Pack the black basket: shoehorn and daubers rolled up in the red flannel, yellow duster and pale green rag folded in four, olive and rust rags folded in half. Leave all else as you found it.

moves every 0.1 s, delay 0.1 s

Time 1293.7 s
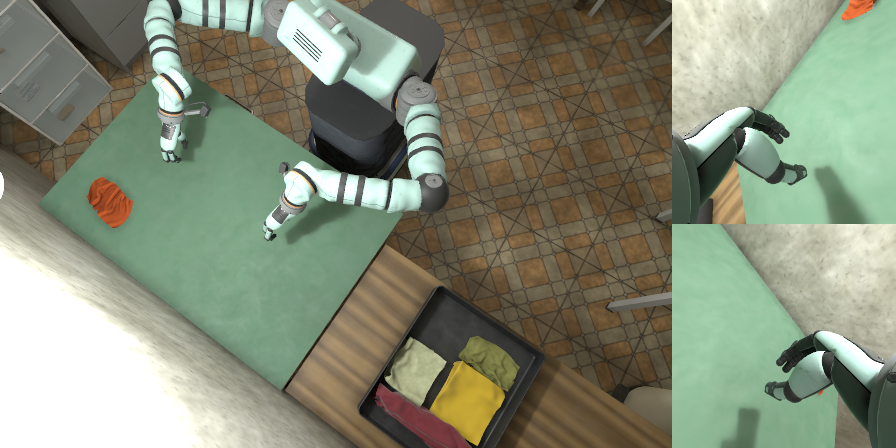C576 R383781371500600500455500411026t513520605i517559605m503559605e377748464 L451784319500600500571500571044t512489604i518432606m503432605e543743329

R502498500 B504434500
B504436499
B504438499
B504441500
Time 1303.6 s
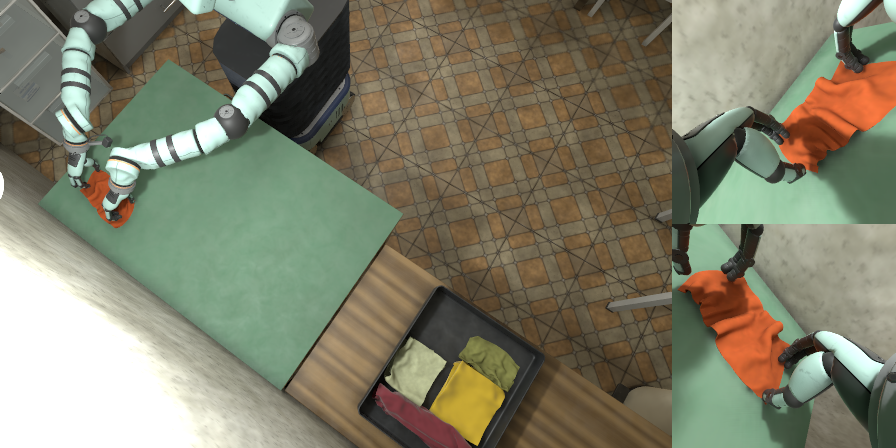C576 R313810360499600498451498413041t512512604i517566605m503565605e323766457 L341808335499600498568502573040t513487604i518434605m503434605e427765382

Rt500502501 L500509501
L501505501
R501502501
hold
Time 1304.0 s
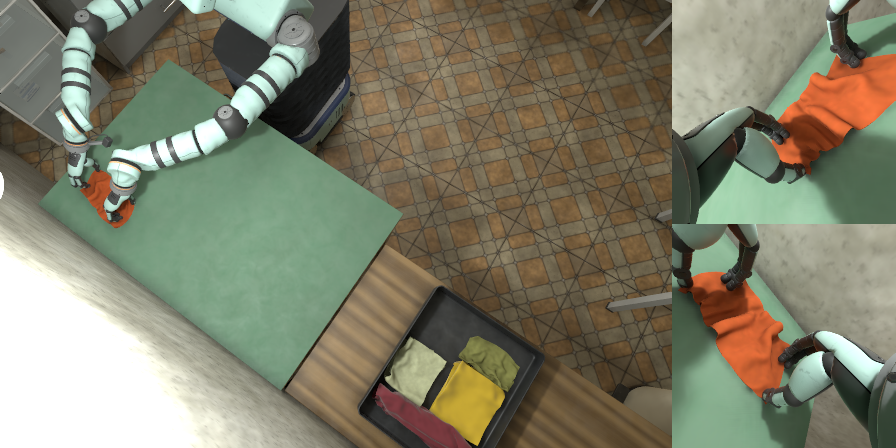C576 R313810360499600498451498413040t512513605i517566605m503565605e323766456 L340810336499600498568502573040t512487604i518434605m503434605e426766383

Rt501501500
Lt500501501
L502502500
Rt501502500 L504502499
Rt502502500 L505503498
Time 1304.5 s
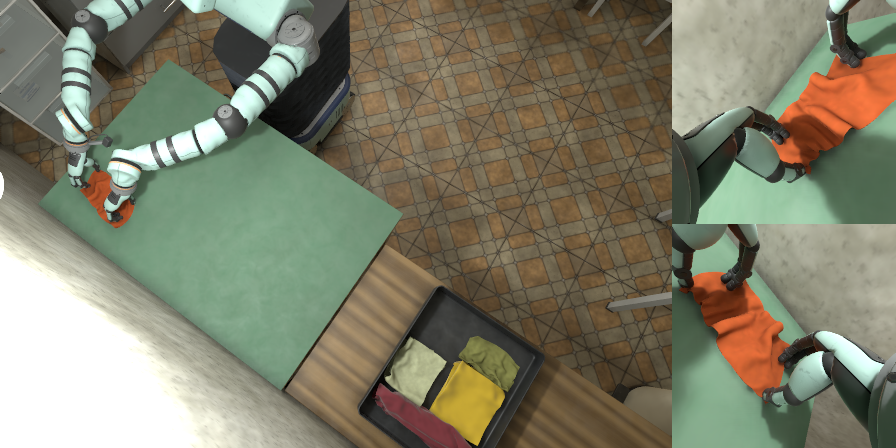C576 R313810360499600498451498413040t512513605i517566605m503565605e323766456 L341810335499600499568502573039t513486605i518434605m503434605e426766382

L505503498
L506503498
R500502500 L506503498t496503500
L506503497
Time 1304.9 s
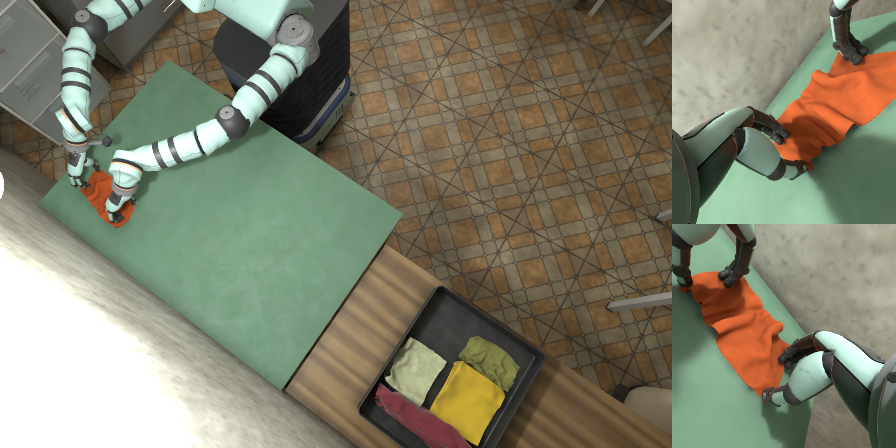C576 R313810360499600498451498413040t513513605i517566605m503565605e323766456 L342810335499600499568502573038t516485605i518434605m503434605e428766381

Rt501502499 L506503497t495504500
Lt494504500
hold
Lt493504500
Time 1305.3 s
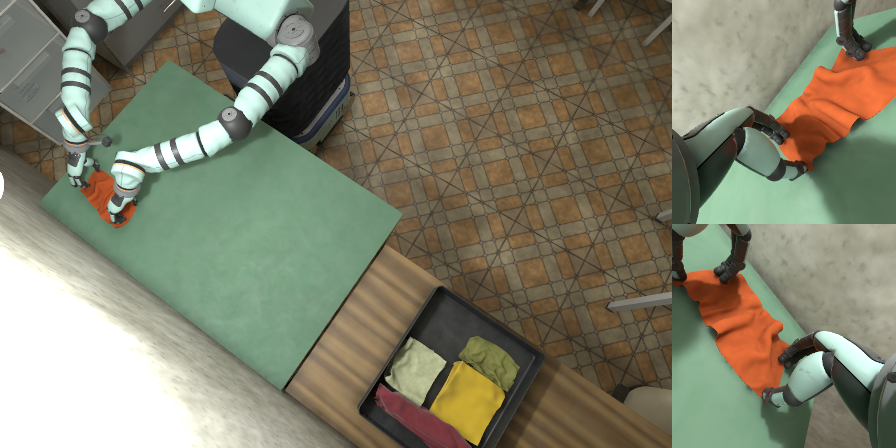C576 R313810360499600498451498413041t513512604i517566605m503565605e323766456 L343810334499600499568502573040t514486605i518434605m503434605e429766381

Lt493504500
hold
Rt501503501
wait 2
L504503499
Rt501503500 L505503498500500500500
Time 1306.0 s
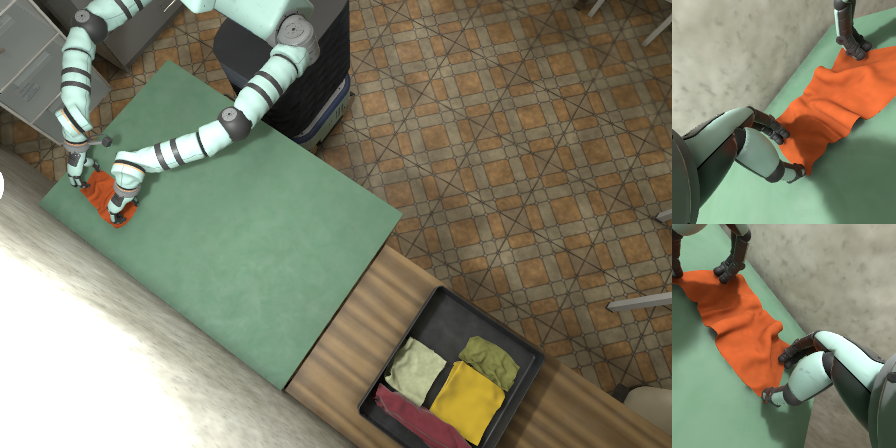C576 R313810360499600498451498413040t513512605i517566605m503565605e323766456 L343810334499600499568502573040t512487605i518434605m503434605e429766380

L506503497501500499500
L506502497
Rt501504500 L506502498501500499500
L506502498501500499500t499502499
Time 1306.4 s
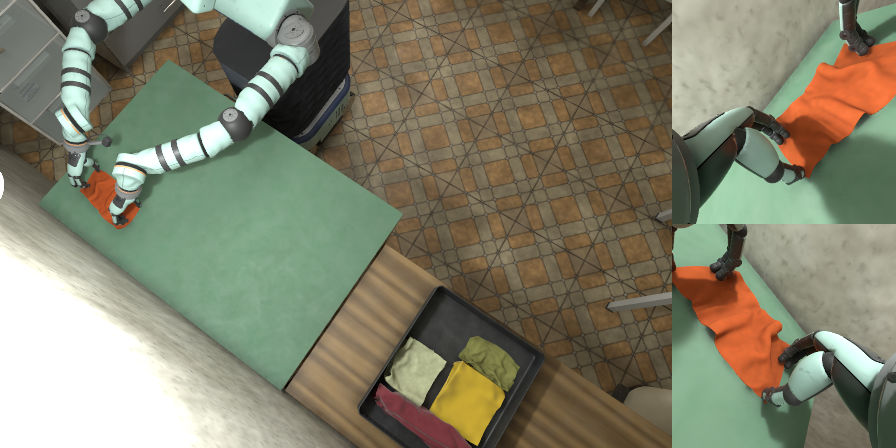C576 R313810360499600498451498413040t513512605i517566605m503565605e323766456 L345810333500600500568500573042t509489605i518434605m503434605e429766380

L506502499501500499500t500501500
L506502499501500498500t502500500
L506502499502500498500t503493500i500504500m500501500
L506502499t504486499i500508499m500504500
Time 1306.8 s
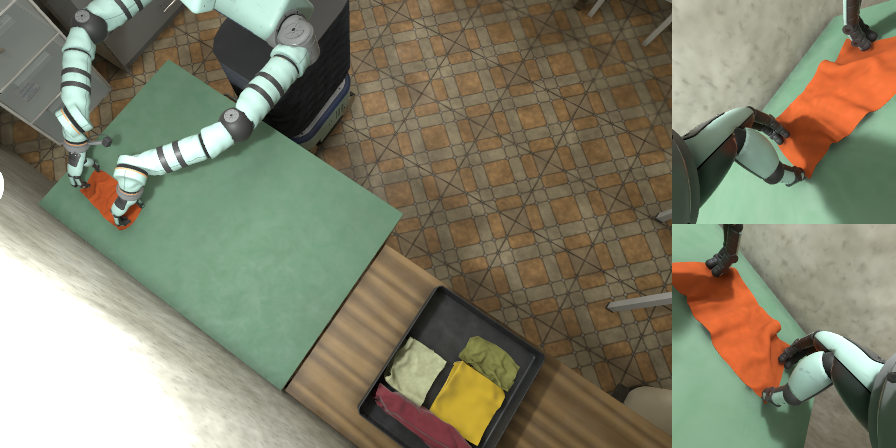C576 R313810360499600498451498413040t512513605i517566605m503565605e323766456 L347810332501600502568498573042t510489604i518434605m504434605e430766380

Rt502504499 L506502498t502498500i500501500m500500501
L506502499
L506502499i500496500
L507502498m500498500
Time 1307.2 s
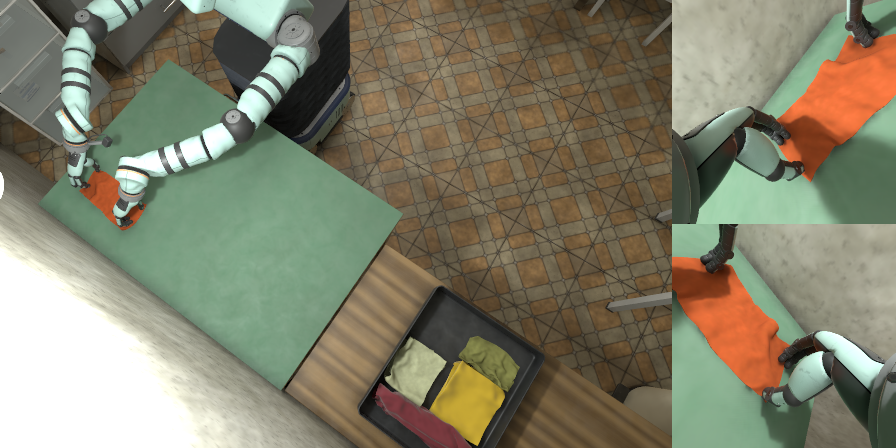C576 R313810360499600498451498413039t513514604i517566605m503565605e323766456 L348810332502600502568497573037t512486604i518436605m504436605e431766379

Rt501503500 L507502498i499497500m499498500
L506502499
L506502499m499498501
L506502499
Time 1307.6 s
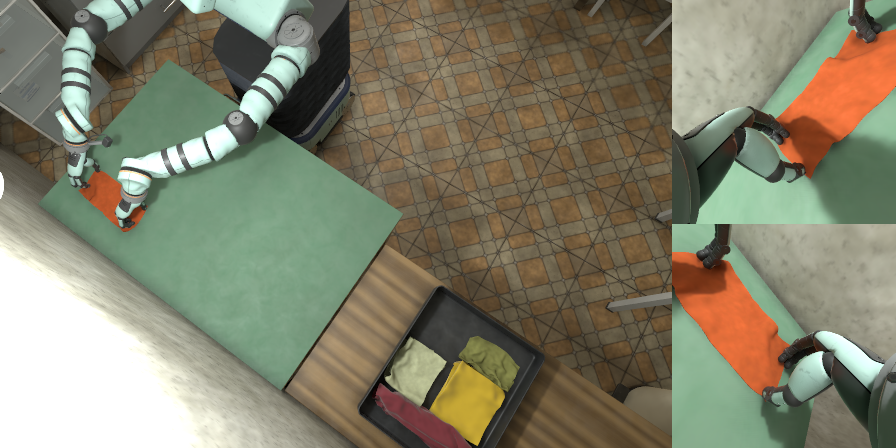C576 R313810360499600498451498413039t513514604i517566605m503565605e323766456 L350810331502600502568497573040t512486604i518433605m503434605e433766378

Rt501502500 L505502499i500500501
hold
Rt500502501
Li500501500
hold
R503502504t500501500 L505502504i499501500m500500501
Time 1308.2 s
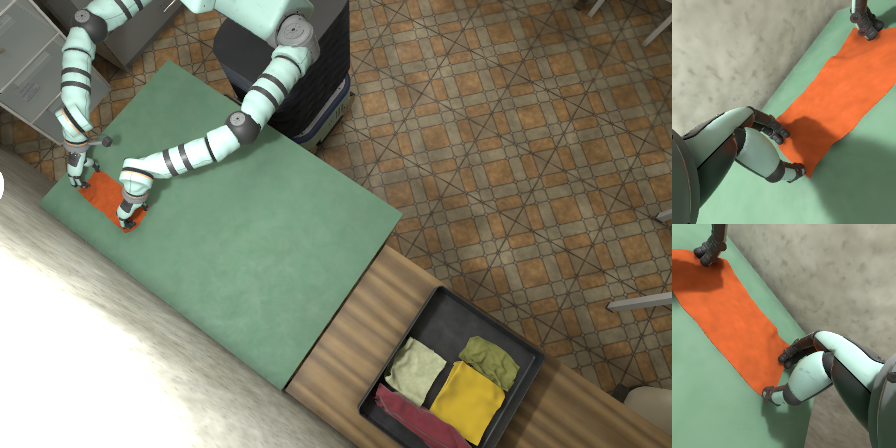C576 R313810360499600498451498413039t513514605i517566605m503565605e323766456 L351810331501600502568498573041t512487604i518433606m503434605e434766378

R506502508 L508502508
R509502511 L510502511i499502500e512496495
R510501513t501495500 L511503514500500500500m500503500
R510501514t501493501 L511503515500500500500i500502499m500504500
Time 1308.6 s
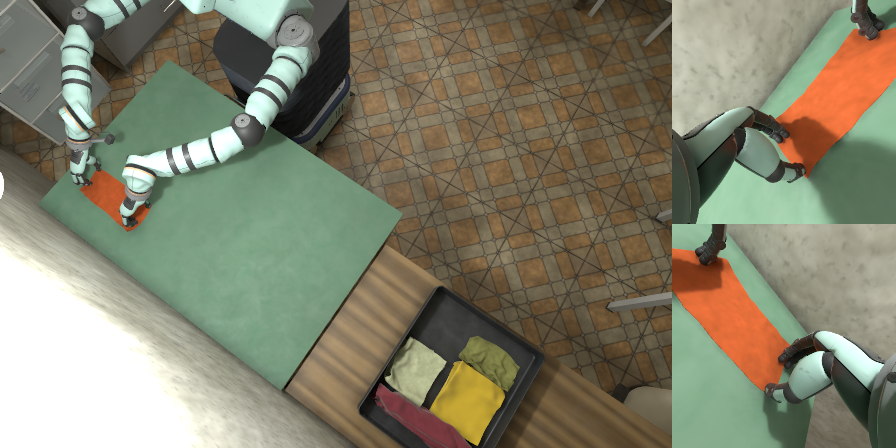C576 R315810363499600498451497413033t513519604i517566605m503566605e319765460 L353810334501600501568498573042t512487604i517434606m503431606e441763375

R510501514501500500500t501492501 L511502515m500505500
R510501514t500492501 L511502514
R510501513t500492501 L510502514501500500500i501500500m500505500
R510501513t500492500 L510502514
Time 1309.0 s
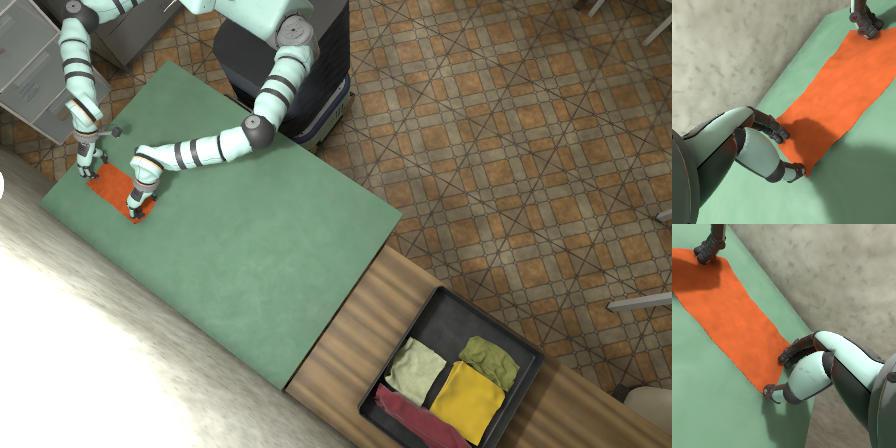C576 R319810369499600498451498413037t513516604i517566605m503566605e316763464 L357810339500600500568500573040t512487604i517435605m503432606e447761372

R510501513 L510502514i501499500m501505499
R510501513t500493500 L511501514m501504500
R509501514 L511501514
R510501514 L510501514
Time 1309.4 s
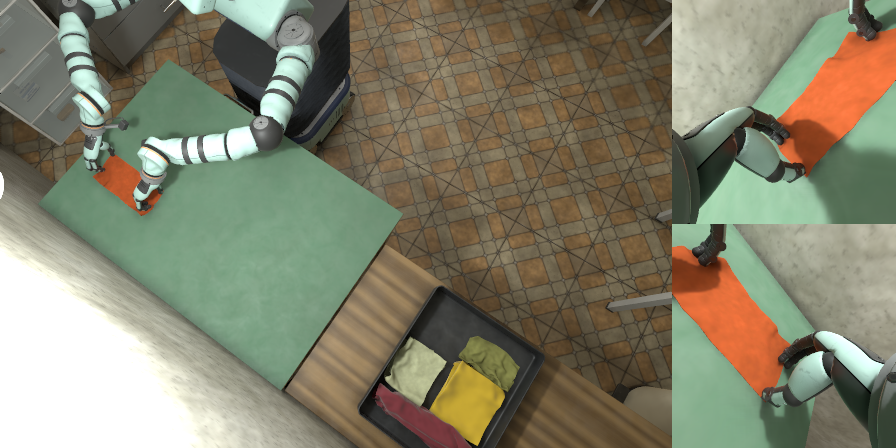C576 R323810374499600498451498413041t513512604i517566605m503566605e313762468 L361810345500600500568500573038t512486604i518435605m504436605e453759371

R510501513 L510501514t501501500
R510501513e497497506 L510501514
R510501513t500496500 L510501513
R510501514t500497500 L510501514m499501500
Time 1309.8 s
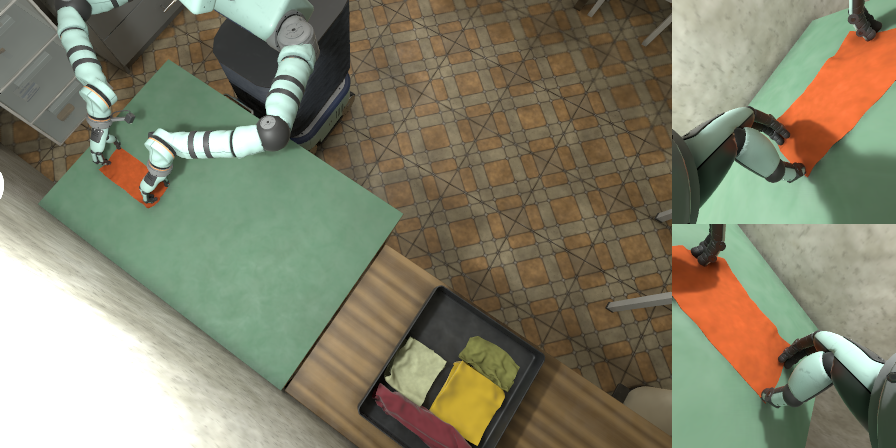C576 R327810379499600498451498413041t513511604i517566605m503566605e312760471 L365810350500600500568500573039t513487604i518435605m504435605e457758371

R509501514 L510501514
R509501513 L510501514
R510501513 L511501514t499500500m500501500
R510501513t500498501 L511501514
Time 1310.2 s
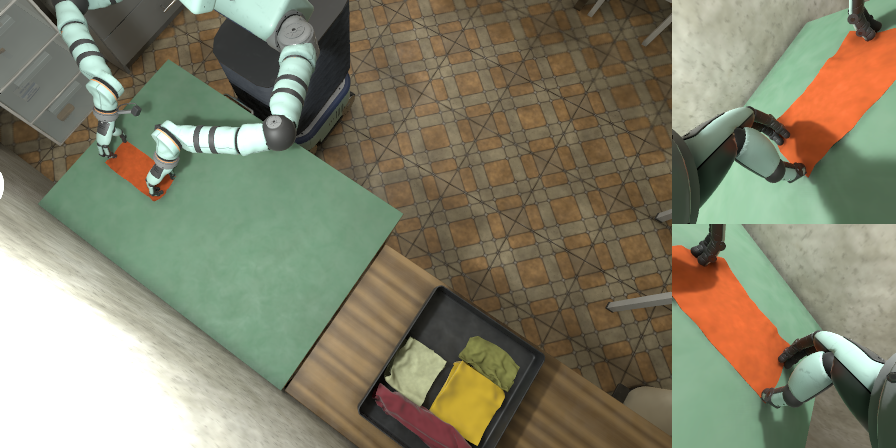C576 R331810385499600498451498413041t513512604i517566605m503566605e310759474 L369810356500600500568500573039t513487604i518435605m503435605e461757370

R509501513 L510501513m500501500
R509501513 L510501513
R510501514 L510501514500500499500e505497500
R510501514 L510501514m501500500e503495501
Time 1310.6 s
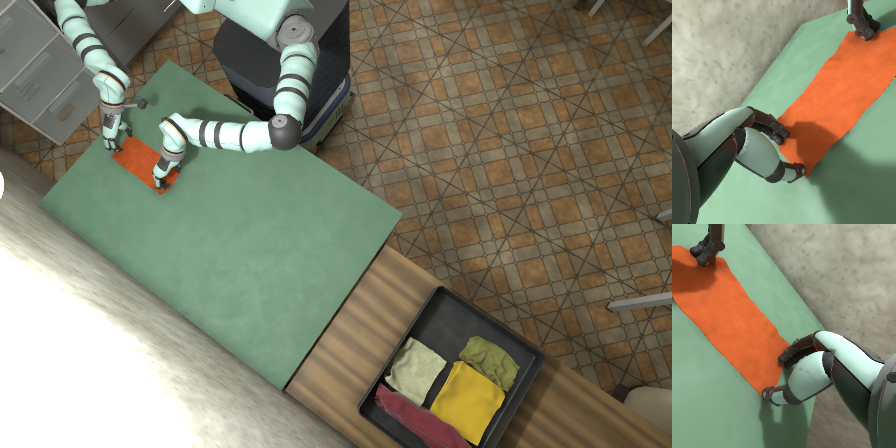C576 R335810390499600498451498413039t513514605i517566605m503566605e309758477 L373810361500600500568500573039t512487604i518434605m503435605e464755370

R510501513t500496500 L510501514
R509501512 L509501513i499500501
R507501511 L508501511
R505501507 L505501507t501501501m500501501
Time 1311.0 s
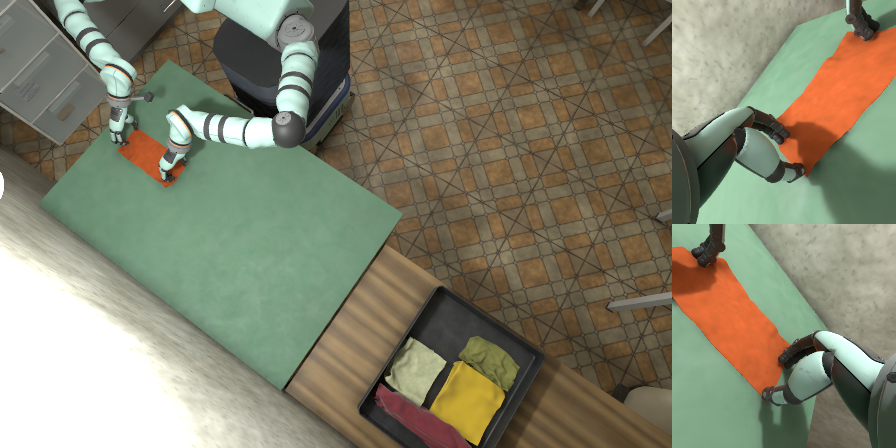C576 R339810395499600498451498413039t512513605i517566605m503566605e308757478 L377810367500600500568500573040t512486604i518433605m504434605e466753371

Rt500496500 L503501503
Lt501501500i500504499
Lm499501500
R501501501
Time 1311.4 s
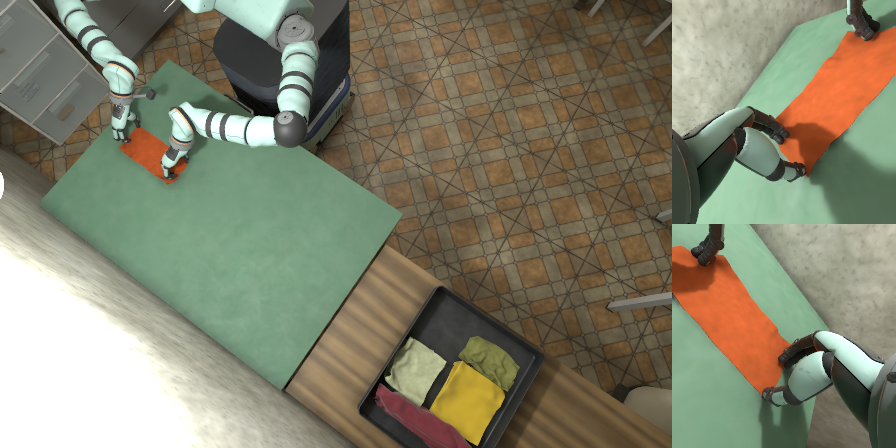C576 R339810396499600499451498413040t512513605i517566605m503566605e308757479 L378810368500600500568500573040t513487605i517434605m504434606e467753371

Rt501496500
Li501499500
R500495501 L501495501
R500485502 L501485501501502500500
R499478504t500499500 L499479502500504501500
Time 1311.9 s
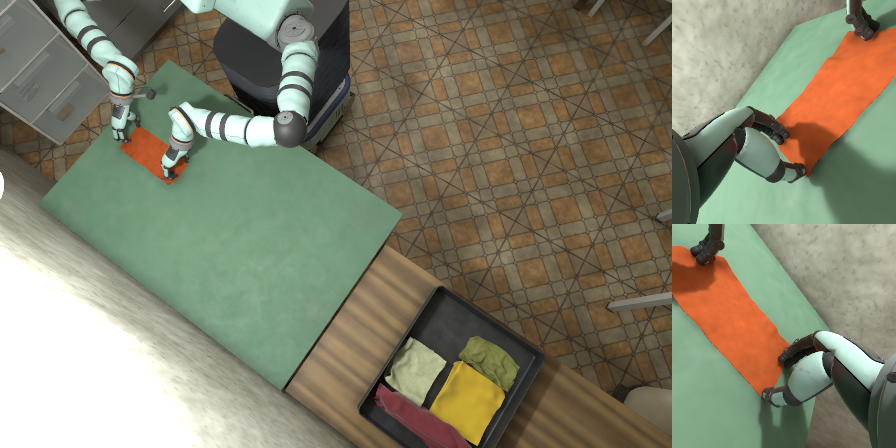C576 R339809396499600499451498413042t513511605i517566605m503566605e308755479 L378809368501600500569499573040t513487604i518435605m503435605e467752371

R497478506t500502500 L498481504499507501500
R494483508500499500500t500503500 L496486504500510500500
R492487509 L495492503500513500500
R491489510 L495495503500516500500m500499500
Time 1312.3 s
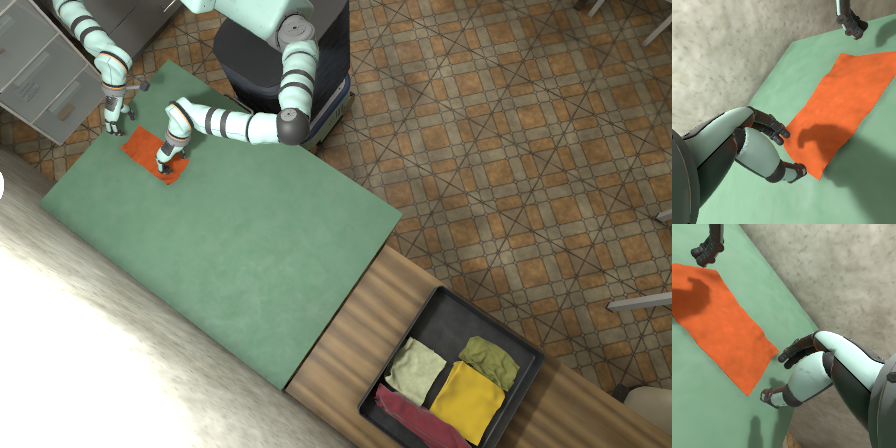C576 R337801399499600498452498412041t513512605i517566605m503566605e307752484 L376802369500600500577500563040t513487604i518435605m503435606e469751371

R491490511 L495496504500517500500
R491490512500499500500 L494495504500516501500
R491490512 L494496504500516501500
R491490512500499500500 L494497504500516500500
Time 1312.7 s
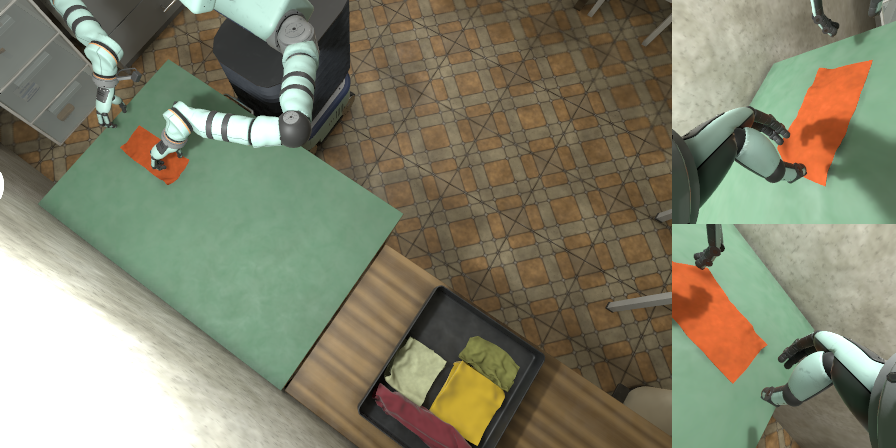C576 R333797403499600498453498412040t513513605i517566605m503566605e305750491 L373800370499600500591501542041t513487604i518435605m503434606e469754370

R491490511 L494497504500516500500
R490490511 L494497505500516500500
R490490512501499500500 L494497505500516501500
R491490512 L494497504500516501500
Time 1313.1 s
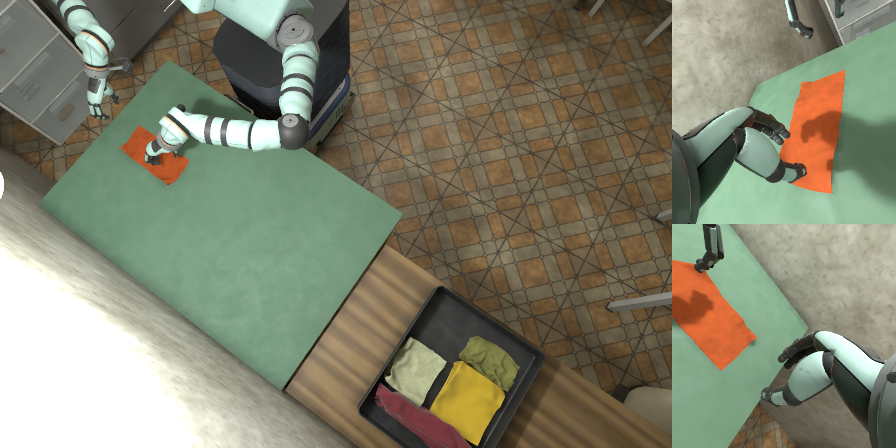C576 R328793408499600498454498411040t513513605i517566605m503566605e304749497 L370799372500600500598500518041t513487604i518435605m503434606e467756370

R492490512 L494498504500516500500
R492491512 L493499505500516500500
R491491512500500500500 L492501506500516500500
R491491512 L491502507500516500500
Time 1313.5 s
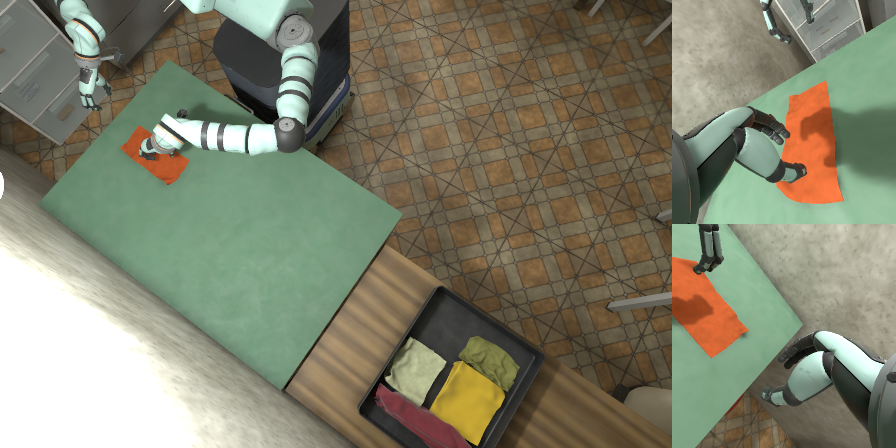C576 R324789413499600498455498411040t513513605i517566605m503566605e303748504 L367799373499600500600501493041t513487604i518435605m503434606e463760370

R492492512 L491503507500516500500
R493492512 L491503507500516501500
R493492512 L491503507500516501500
R492492512 L491503506500516500500
